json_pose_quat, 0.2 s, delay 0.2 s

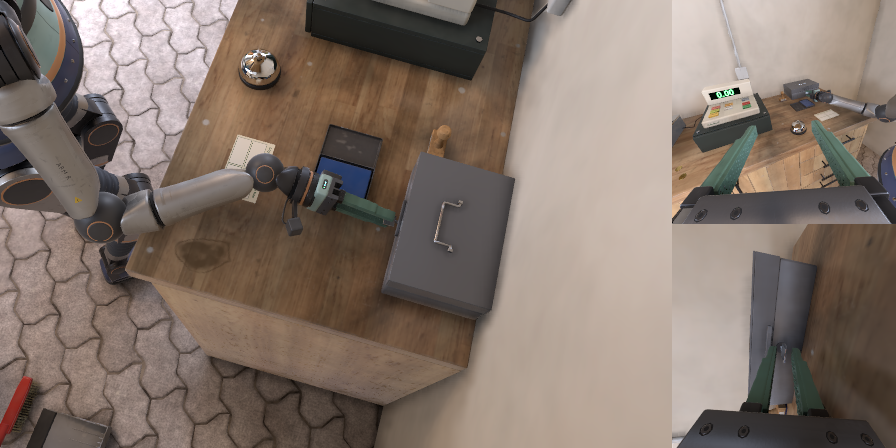R 499 -624 39, 69 -70 -20, -16 12 -98, 21. L 361 97 286, 41 -88 -24, -91 -42 -2, 80. Camera 153 -877 1027, 25 27 -93, 86 -50 9
{"right": {"position": [0.499, -0.624, 0.039], "rotation": [0.231, -0.304, 0.711, -0.591], "gripper": 0.021}, "left": {"position": [0.361, 0.097, 0.286], "rotation": [0.326, 0.660, -0.428, 0.523], "gripper": 0.080}}

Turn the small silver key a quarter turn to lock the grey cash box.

{"right": {"position": [0.502, -0.625, 0.039], "rotation": [0.232, -0.304, 0.711, -0.590], "gripper": 0.000}}
